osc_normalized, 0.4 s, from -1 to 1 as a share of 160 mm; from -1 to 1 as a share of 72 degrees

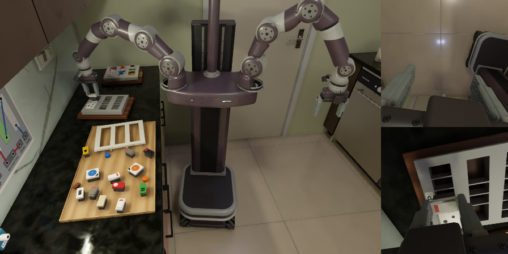R -40 -673 96, 0 1 -100, -4 100 1, 44. L 179 525 138, 0 0 -100, 0 -100 0, 94. Base. Camera 1131 -27 770, -79 -6 -61, -6 100 -2

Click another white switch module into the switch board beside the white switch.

[0.009, 0.003, -0.103, 0.000, 0.000, 0.000, 0.27, 0.000, 0.000, 0.000, 0.000, 0.000, 0.000, -1.00, 0.000, 0.000, 0.000]
